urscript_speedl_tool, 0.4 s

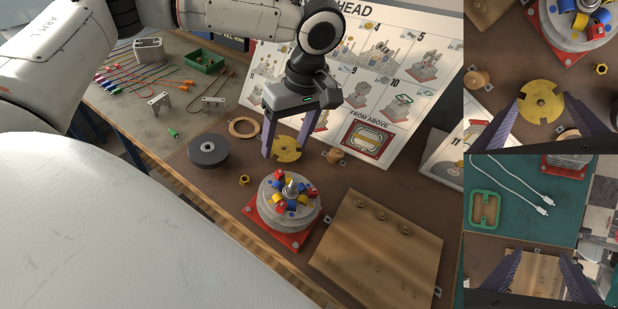R 354 261 20, 0 100 0, -62 0 -79, 70. L 124 376 333, 0 100 0, -94 0 -35, 85. Base. Camera 1253, 0 77 64, 100 0 0

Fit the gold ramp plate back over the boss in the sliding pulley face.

speedl(in_tool([0.000, 0.000, 0.000, 0.00, 0.00, 0.00]), a=5) # right
rq_move(116) # right
speedl(in_tool([0.000, 0.001, -0.024, 0.00, 0.00, 0.00]), a=5) # left
rq_move(110) # left
set_base([0.000, 0.000, 0.000])
